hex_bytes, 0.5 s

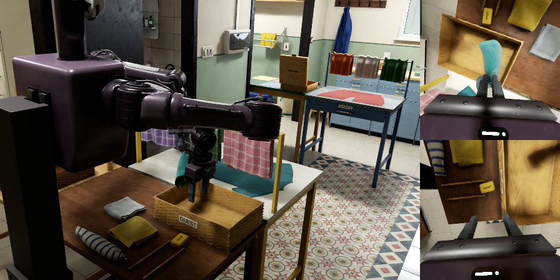R -22 610 1132, -7 100 5, 61 0 79, 59. L -80 558 1400, 14 98 -13, -91 18 37, 9. Base. Camera 839, 1 34 94, 100 -3 0

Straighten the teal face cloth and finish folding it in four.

86B8CD7CC8158357FD75E7DC8F27CF8C18354C6F0D800800800
